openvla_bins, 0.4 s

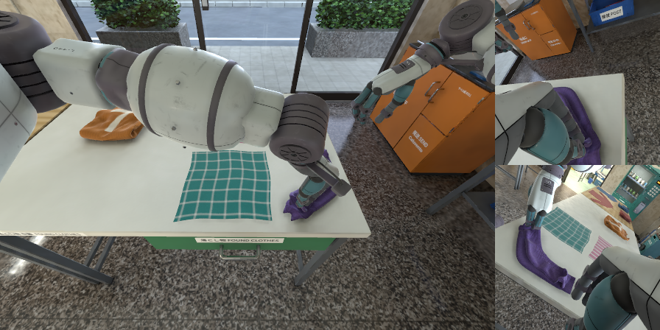R 379 -144 582, -1 67 74, -100 2 -2, 31, tips 21 32 153, 30 83 155, 6 84 154. L 146 91 490, -17 74 64, -79 28 -54, 0, tips 19 -50 154, 25 -67 154, 6 -64 154. Base. Head 0 48. Camera 1273, 0 -67 -74

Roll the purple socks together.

128 128 128 128 128 128 66 128 128 128 128 128 128 128 128 128 134 122 129 107 106 148 1 128 128 128 128 128 128 128 128 128 128 128 128 128 128
